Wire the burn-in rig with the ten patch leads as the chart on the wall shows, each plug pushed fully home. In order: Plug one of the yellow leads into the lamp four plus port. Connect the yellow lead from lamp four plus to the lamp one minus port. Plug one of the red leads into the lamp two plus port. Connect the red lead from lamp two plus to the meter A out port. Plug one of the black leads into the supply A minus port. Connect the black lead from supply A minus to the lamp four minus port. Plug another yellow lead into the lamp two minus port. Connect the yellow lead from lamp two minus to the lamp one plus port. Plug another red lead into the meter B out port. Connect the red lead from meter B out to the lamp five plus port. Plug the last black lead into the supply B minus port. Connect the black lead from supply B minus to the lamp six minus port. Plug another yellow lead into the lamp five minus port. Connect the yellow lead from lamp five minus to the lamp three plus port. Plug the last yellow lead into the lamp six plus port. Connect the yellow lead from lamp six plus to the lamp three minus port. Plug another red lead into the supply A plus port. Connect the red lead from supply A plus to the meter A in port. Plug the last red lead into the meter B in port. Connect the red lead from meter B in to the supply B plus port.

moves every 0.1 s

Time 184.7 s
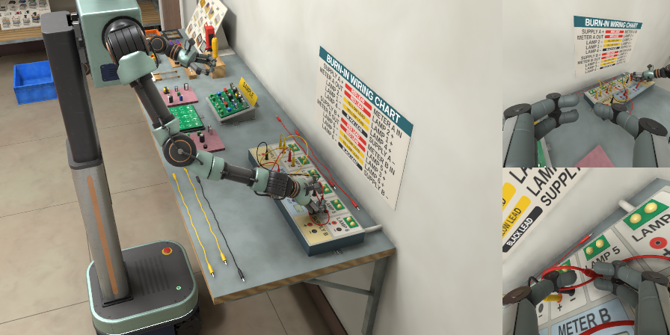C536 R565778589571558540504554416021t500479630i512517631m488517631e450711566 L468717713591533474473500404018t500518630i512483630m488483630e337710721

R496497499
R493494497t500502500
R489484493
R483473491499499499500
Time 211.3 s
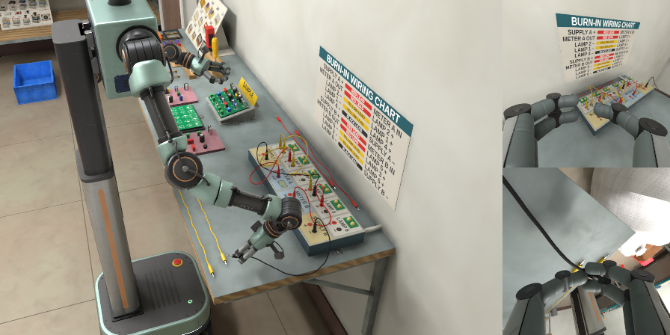C536 R497781526442581509449472419000t500493629i512507630m488500629e458702527 L483717694591533475473500404018t500518630i512483630m488483630e351710703

R531463514502494494500
R541464518504489489500
R546469521506484484500
R549475522509481480500
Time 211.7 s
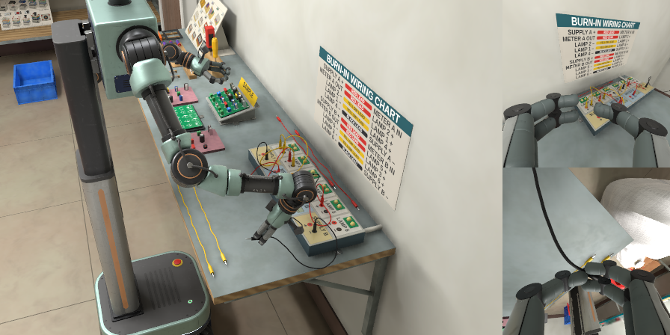C536 R513767533454588505459484410000t500493629i512506630m488500629e463700526 L483717694591533475473500404018t500518630i512483630m488483630e351710703

R550478522511480477500
R550480521513480476500t500508495i500492496m500496498
R550482521515481476500m500497498
R551484522518483475500t500509495i500491496m500496498
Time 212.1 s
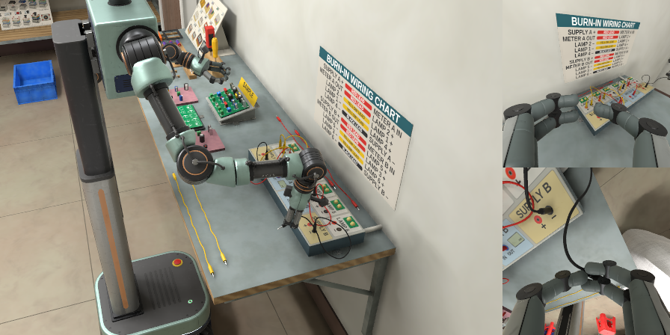C536 R536759542483598513485510402000t500493629i512506630m488500628e467697527 L483717694591533475473500404018t500518630i512483630m488483630e351710703

R549486521520487474500t500510493i500490495m500495497
R547488520522492473500t500512492i500488494m500493496
R543491518522497473500t500513491i500487493m500492495
R538494517522503473500t500515489i500486492m500491494
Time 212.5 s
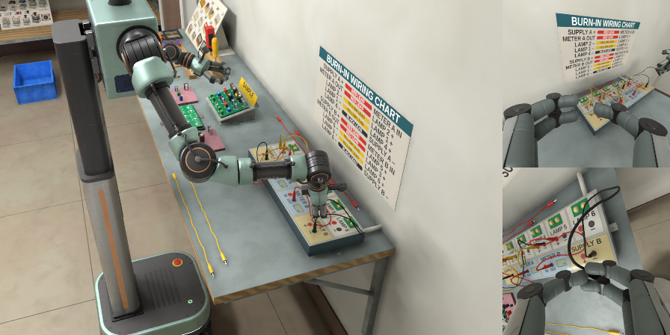C536 R557754551516590541508540409000t500494629i512506630m488499628e469695525 L483717694591533474473500404018t500518630i512483630m488483630e351710703

R533496515521509473500
R527499513519514472500i500485492
R521503512517517472500
R515509511514518473500
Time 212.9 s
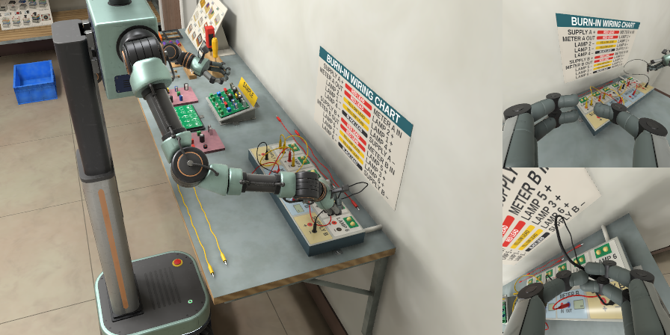C536 R570753557550567555514557419000t500494629i512506630m488499628e461698524 L483717694591533474473500404018t500518630i512483630m488483630e351710703

R510514509512519475500
R505525506508516480500
R502534503504512487500
R501534502t500514489i500486492
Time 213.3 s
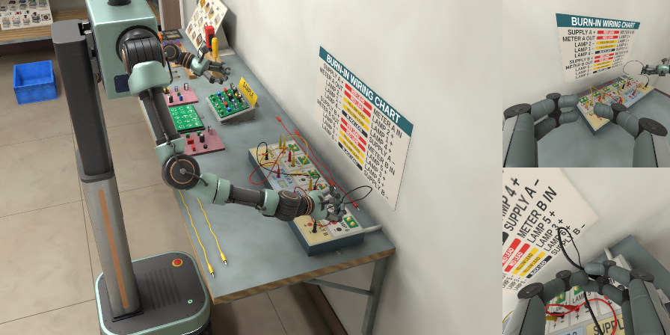C536 R575762560580538547515563424000t500494629i512506630m488499628e456708533 L482717694591533475473500404018t500518630i512483630m488483630e351710703

R500526501500502498500t500513491i500487494m500493496
R498515500500500499500t500509494i500490496m500496498
Rt500507495i500492496m500498498
Ri500492496m500498498
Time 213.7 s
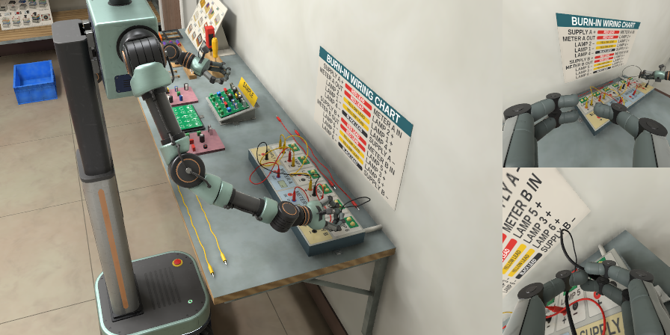C536 R575770560581536546515563424000t500494630i512506631m488499629e458710538 L483717694591533475473500404018t500518630i512483630m488483630e351710703

Rt500507495
R499499501
hold
hold
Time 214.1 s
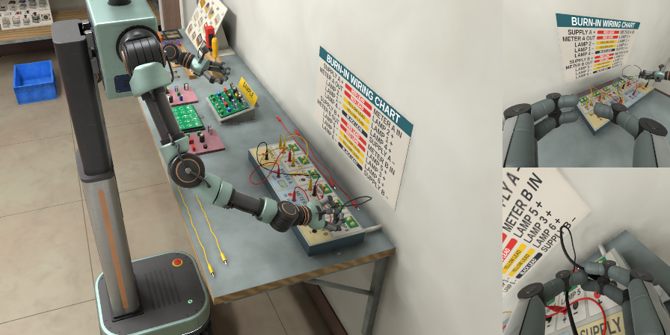C536 R575770560581536546515563424000t500493630i512506631m488500629e458710538 L483717694591533474473500404018t500518630i512483630m488483630e351710703

R500502501501500498500
R501504501503500494500
R501506501503500494500
R500506500
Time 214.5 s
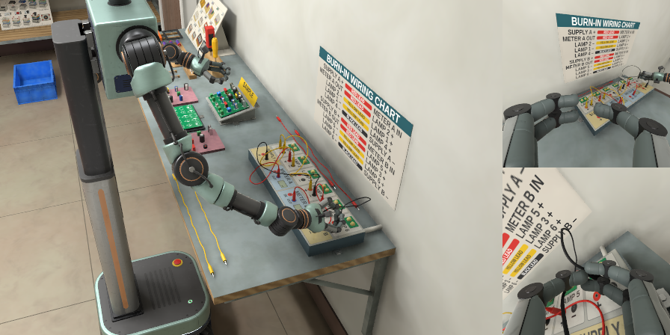C536 R576771560583530547519564426000t500493630i512506631m488500629e461710542 L483717694591533475473500404018t500518630i512483630m488483630e351710703

R499506501
R499505500
R499506500
R499506500t500509494i500491495m500496497
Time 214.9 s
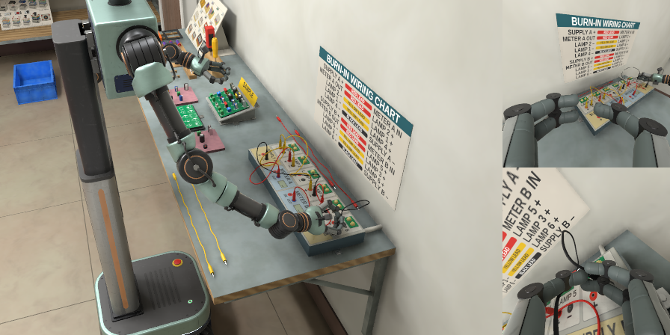C536 R576774560583529547519564426000t500493630i512506631m488499629e464710544 L483717694591533475473500404018t500518630i512483630m488483630e351710703

R498506500t500508495i500492496m500497498
Rt500506496i500494497m500499499
Rt500504498i500495498m500500501
hold
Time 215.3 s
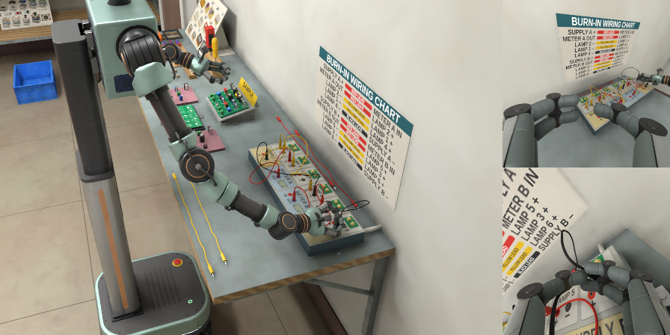C536 R576775561583529547519564426000t500493630i512506631m488499629e465710545 L482717695591533474473500404018t500518630i512483630m488483630e351710703

hold
R499502500496500506500
R499503500493500512500
R498503499492500515500m500500499
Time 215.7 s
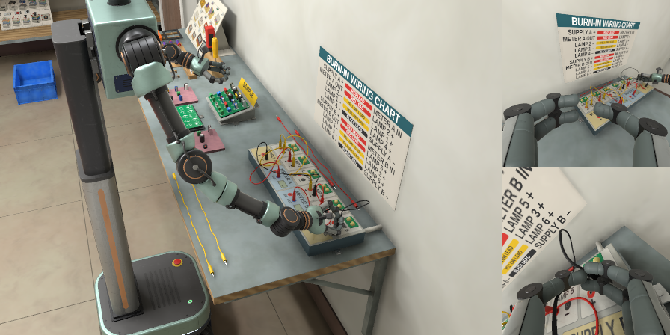C536 R576775561581538546515562423000t500492630i512505632m488500630e463710543 L482717695591533474473500404018t500518630i512483630m488483630e351710703

R497503498492501515500
R497504497492501514500t500506497i500495497m500499499
R497506496493501512500
R497509496t500507496m500498499
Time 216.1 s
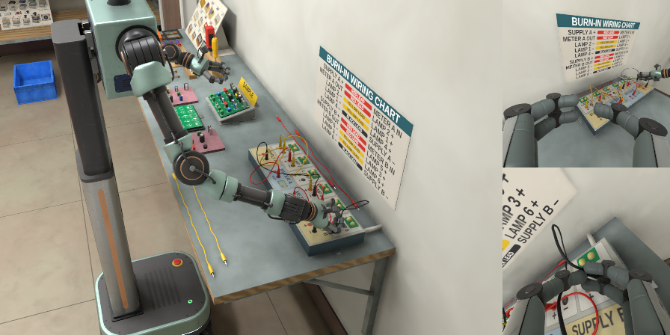C536 R576776560572557540503555417000t500492630i512505632m488500630e462709540 L482717695591533475473500404018t500518630i512483630m488483630e351710703

R497511497499500503500i500494496m500497498
R497512497t500508495i500493496
R497514497
R496516497
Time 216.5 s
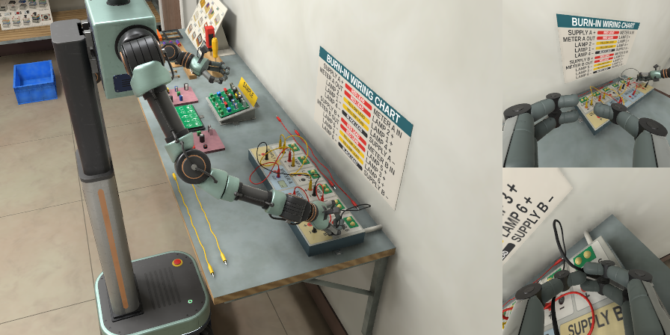C536 R576777560571558540502555416000t500491630i512505631m488499629e463709541 L482717695591533474473500404018t500518630i512483630m488483630e351710703

R497516498t500510495i500493496m500497498
hold
R498511498t500511494i500492496m500496498
hold
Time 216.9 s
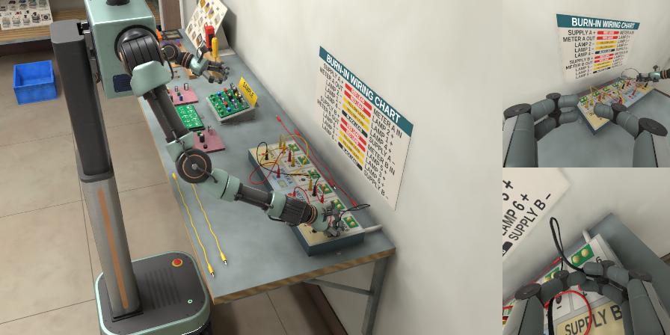C536 R575779559571558540502555416000t500491629i512505631m488498629e464709542 L482717695591533474473500404018t500518630i512483630m488483630e351710703

Rt500512493i500491495m500496497
R498508499
R498501500500500500500t500513493m500496497
R498498500t500512493i500492495m500497497
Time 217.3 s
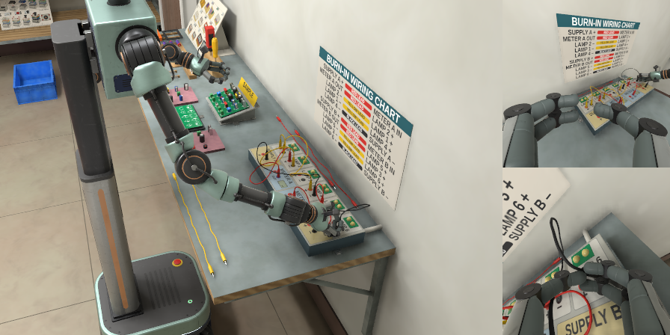C536 R575778560572557540503555416000t500492630i512505631m488498629e463709541 L482717695591533474473500404018t500518630i512483630m488483630e351710703

R499497500t500504496i500499497m500505499
Rt500494500i500508499m500512501
R498498500t500489502i500511500m500517502
Rt500488502i500511500
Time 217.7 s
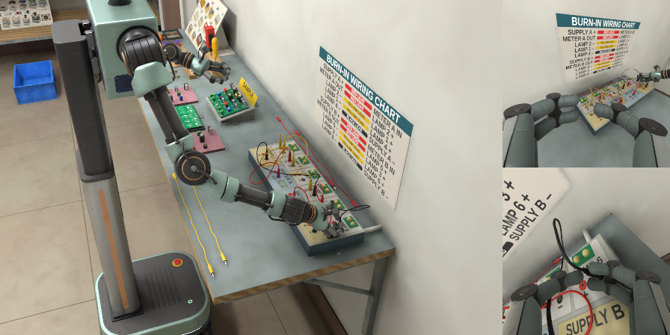C536 R575778560571558540502555416009t500485630i512513630m488511630e462709541 L483717695591533475473500404018t500518630i512483630m488483630e351710703

Rt500493500m500509501
Rt500498499i500503500
hold
Rt500501500i500499500
hold
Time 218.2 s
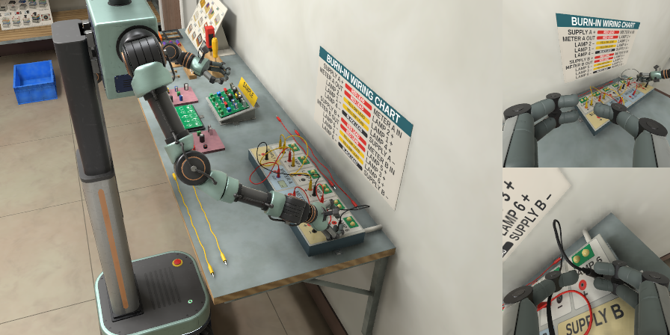C536 R575778560571558540502555416018t500482630i512517630m488517630e462709540 L483717694591533474473500404018t500518630i512483630m488483630e351710703

R498499499
R497499499
R497498499
R496496498
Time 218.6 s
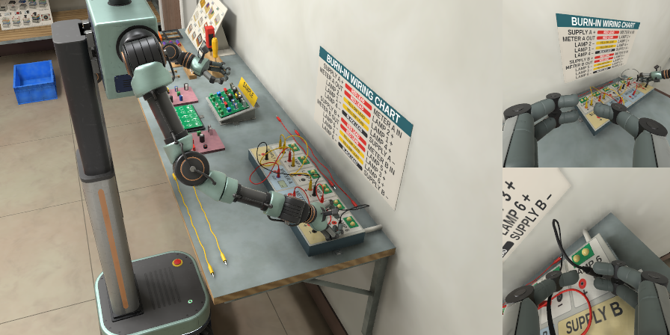C536 R575778559571558540502555416017t500482630i512517630m488517630e461709540 L483717694591533475473500404018t500518630i512483630m488483630e351710703

R491491496
R483481494
R474470496499500500500
R467465503498499500500
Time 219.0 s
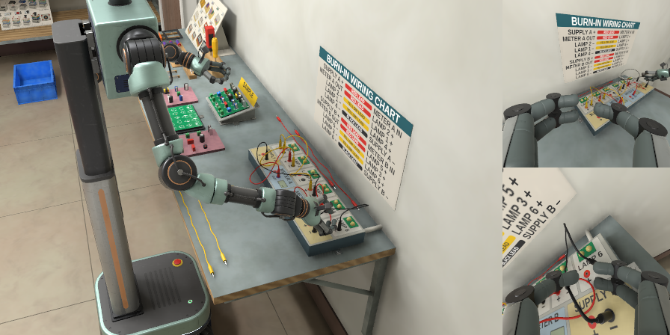C536 R567769557571558539502554416017t500482630i512517630m488517630e453707531 L483717694591533474473500404018t500518630i512483630m488483630e351710703

R463465510495498500500
R468475514491497502500
R475485515486496503500
R480491514484496503500
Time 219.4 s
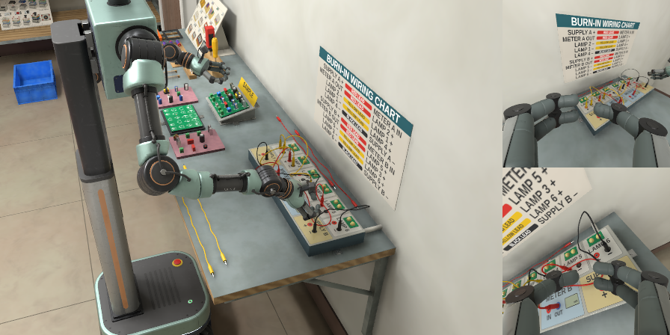C536 R554761563568566532505540408017t500482630i512517630m488517630e443700519 L482717694591533475473500404018t500518630i512483630m488483630e351710703

R481492513483497503500
R476493513479495505500
R469495514472493509500
R462496513467491512500
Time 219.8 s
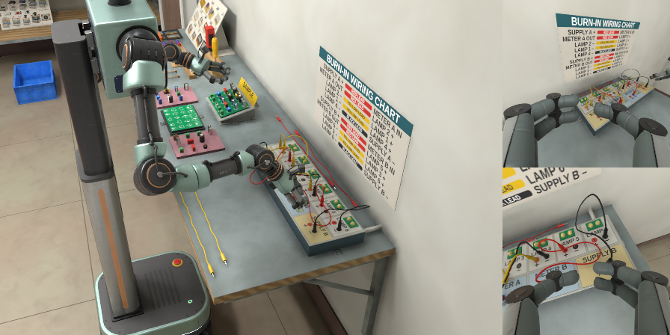C536 R543759568559580512510507401017t500482630i512517630m488517630e440703522 L483717694591533475473500404018t500518630i512483630m488483630e351710703

R457499510464489516500
R454503505464487519500
R451507498466484522500
R449511491469481523500
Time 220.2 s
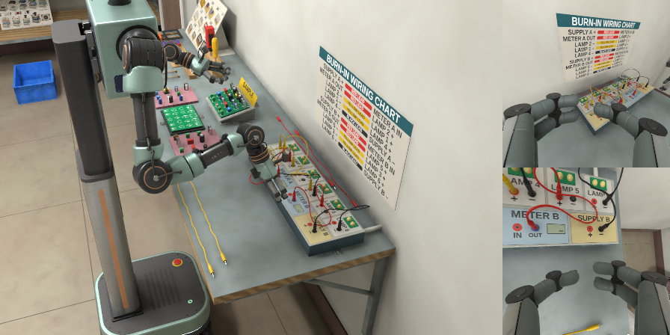C536 R526760568539590482530469410017t500482630i512517630m488517630e433716542 L483717695591533475473500404018t500518630i512483630m488483630e351710703

R447514484471478524500
R445517478474475525500
R445520472477473524500
R446523468480471522500
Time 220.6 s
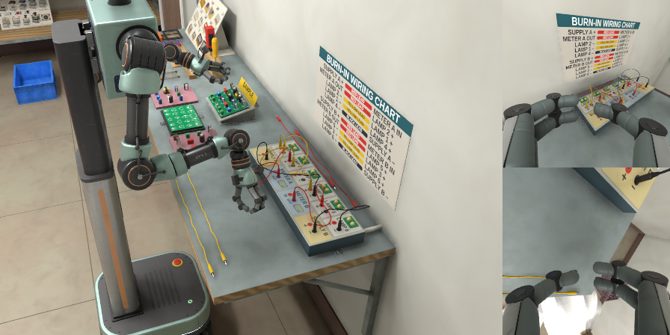C536 R504767559519589458569457441017t500482630i512517630m488517630e421719550 L483717695591533474473500404018t500518630i512483630m488483630e351710703

R449526466483471519500
R454529467485472516500
R462533470487476513500
R471535477491481509500
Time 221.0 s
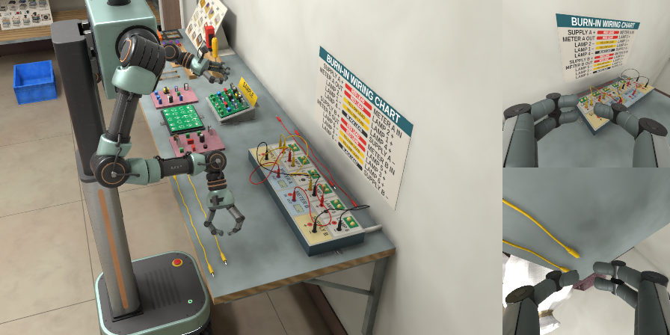C536 R483781544518582445595470487017t500482630i512517630m488517630e404713546 L482717694591533474473500404018t500518630i512483630m488483630e351710703

R483533486496490505500
R492525493
R498513498500500500500
hold
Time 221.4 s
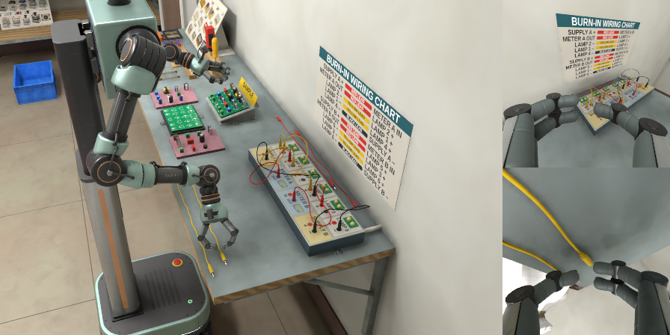C536 R480789541519581444596473493017t500482630i512517630m488517630e401712546 L482717695591533474473500404018t500518630i512483630m488483630e351710703

hold
hold
hold
hold
R502500499
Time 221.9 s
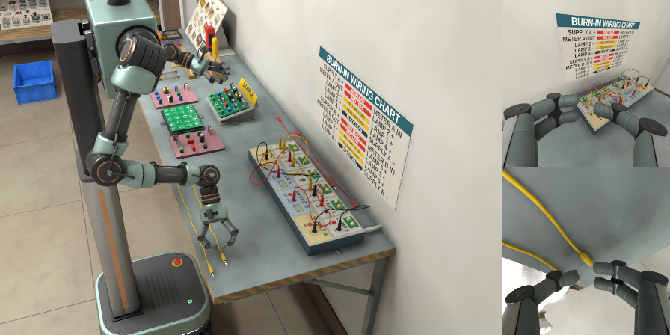C536 R480789541519581444596473493017t500482630i512517630m488517630e401712546 L482717695591533474473500404018t500518630i512483630m488483630e351710703

hold
hold
hold
R499508499500499500500
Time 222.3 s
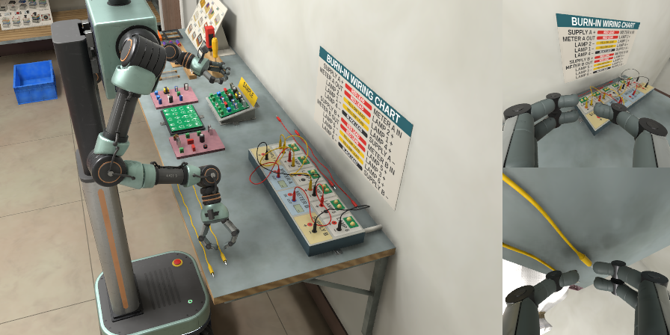C536 R480790541519581444596473493017t500482630i512517630m488517630e401712546 L482717695591533474473500404018t500518630i512483630m488483630e351710703

R499516498
R499516498
R499512499
R500508500
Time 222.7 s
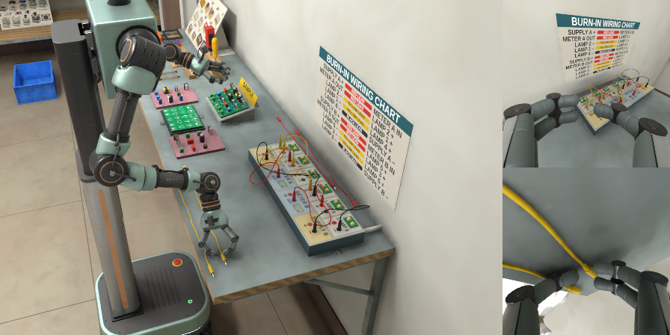C536 R480796540519581444596473494017t500482630i512517630m488517630e402713548 L482717695591533475473500404018t500518630i512483630m488483630e351710703

R500505500
hold
Rt500504500i500496500m500495500
hold
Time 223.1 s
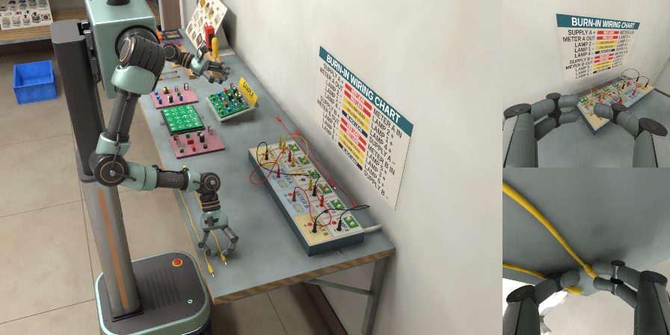C536 R479796540519581445596474494013t500484629i512515630m488515630e403713548 L482717695591533474473500404018t500518630i512483630m488483630e351710703

Rt500504501i500495500m500495500
Rt500504501i500495500m500495500
R503503500i500495500m500495500
Rt500504500i500495500m500495500
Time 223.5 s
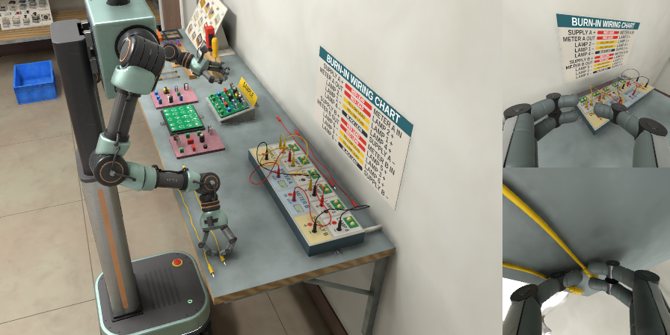C536 R479796541519581445596474494005t500487630i512509630m488509631e403713548 L482717695591533474473500404018t500518630i512483630m488483630e351710703

Rt500504500i500495500m500495500
Rt500505500i500496501m500496500
Rt500504500i500496501
Rt500505496i500497499m500497498
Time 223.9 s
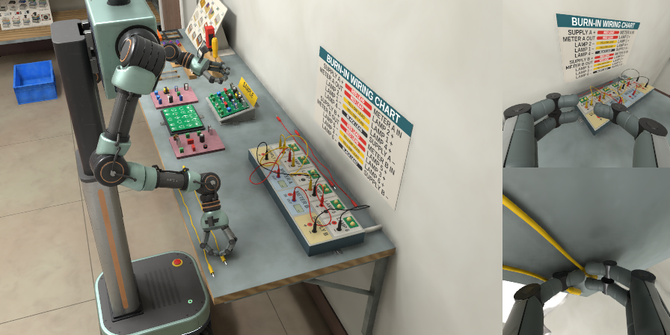C536 R480796541519581445596473494000t500490631i512507630m488505630e403713548 L482717695591533474473500404018t500518630i512483630m488483630e351710703

Rt500511491i500492495m500493494
Rt500517487i500487492m500488492
R500500500i500486493
R499494500t500512491m500492496
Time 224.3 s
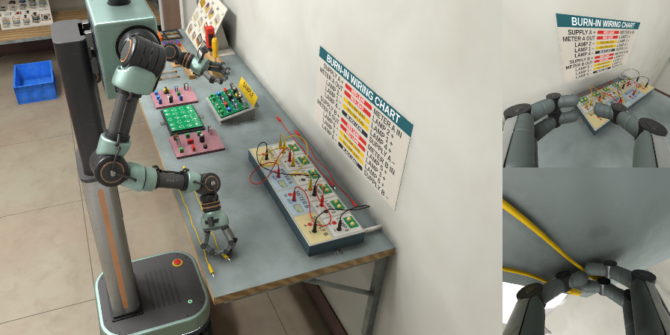C536 R480797540519581445596473493000t500494627i512507628m488500627e403713548 L482717695591533475473500404018t500518630i512483630m488483630e351710703

R499486500t500512491
R500480500t500510493i500489495m500495497
R500478500t500507496i500492497m500498499
R499480500t500505497i500493498m500499500
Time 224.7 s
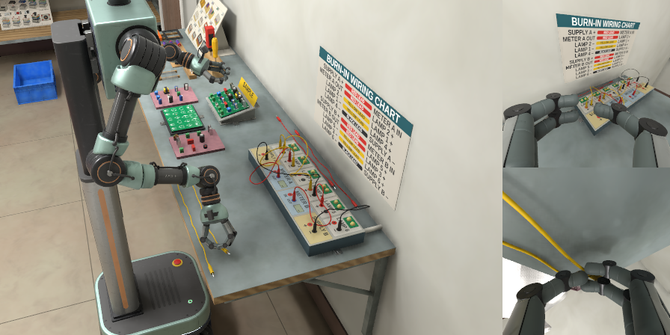C536 R480788541520581445596472493000t500493629i512506630m488500628e401711545 L482717695591533474473500404018t500518630i512483630m488483630e351710703

R500485500
Rt500506496m500498499
hold
hold
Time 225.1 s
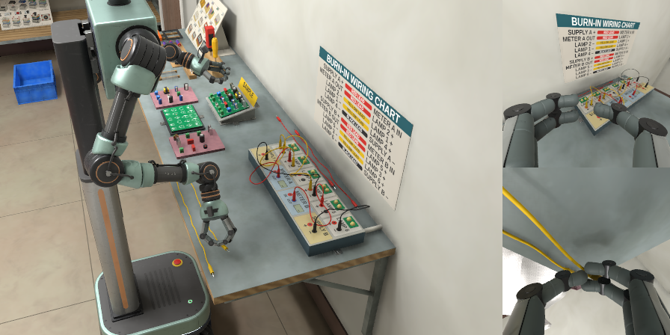C536 R480786541519581445596473493000t500493629i512506630m488500628e401711544 L482717695591533474473500404018t500518630i512483630m488483630e351710703

hold
R502488501
R507475504500500499500
R518467510502501497500
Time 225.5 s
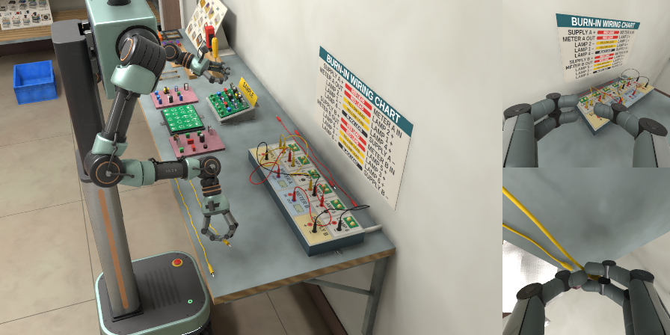C536 R482779542520581445596472493000t500493629i512506630m488500628e401710542 L482717695591533474473500404018t500518630i512483630m488483630e351710703

R529467515504504494500
R539470520509507488500
R544476523514508483500
R546481524518508480500
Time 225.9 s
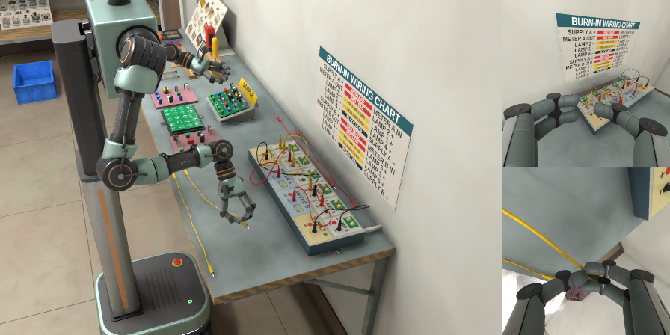C536 R496769549529583453589459481000t500493629i512506630m488500628e409713541 L482717695591533475473500404018t500518630i512483630m488483630e351710703

R547483524520508479500
R547485523523507480500t500507495i500492496m500497498
R547486523526506481500t500509494i500491495m500495497
R547487522529504483500t500510493i500490495m500494497
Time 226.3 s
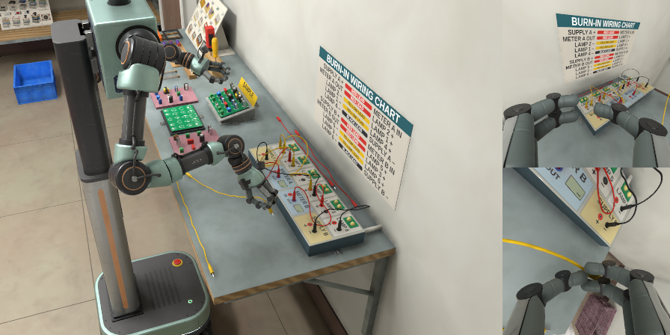C536 R520762561552583479569445453000t500493629i512506630m488500628e420711534 L482717695591533474473500404018t500518630i512483630m488483630e351710703

R544488520531504486500t500512492i500489494m500493496
R542488519532504490500t500513490i500487493m500492495
R539489518533504493500t500515489i500486492m500491494
R536490516533504495500
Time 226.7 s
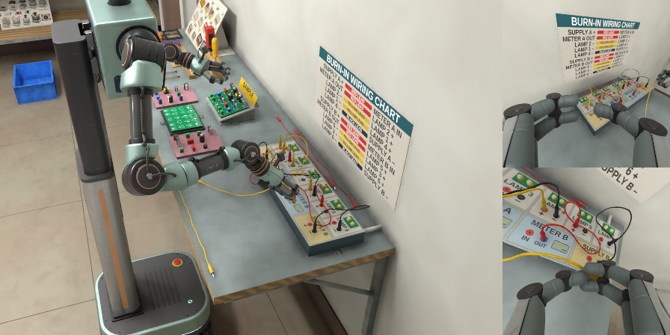C536 R537758569563577513559464428000t500494629i512506630m488498628e432704522 L483717694591533474473500404018t500518630i512483630m488483630e351710703

R533491514533504497500
R531491513534505500500i500485492
R529492511534507502500
R527494510533508503500
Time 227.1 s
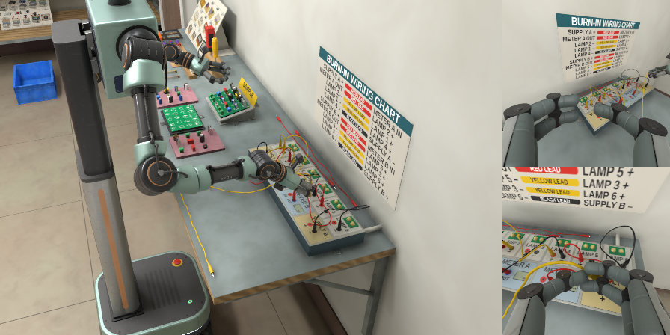C536 R551754575565564541552503414000t500494629i512506630m488498628e441701519 L483717694591533475473500404018t500518630i512483630m488483630e351710703

R525496510532509503500
R523498510532510504500t500514490i500486492m500493495
R522501509531511505500t500512491i500488493m500494496
R520506509530512506500t500511492i500489494m500495497
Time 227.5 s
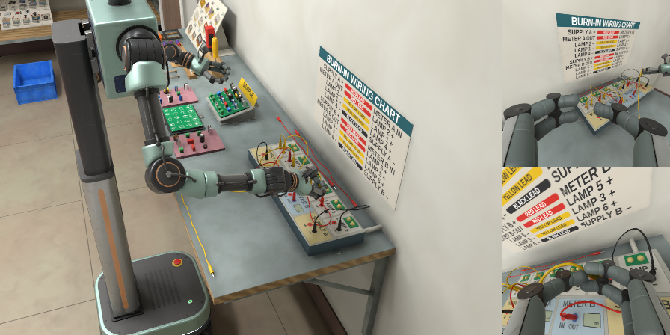C536 R560754579568548555540539417000t500494629i512506631m488498628e446706526 L483717694591533475473500404018t500518630i512483630m488483630e351710703

R519513509528512506500t500508495i500491496m500497498
R515524507519508504500t500507495i500492496m500498498
R511532505
R505531503m500497498
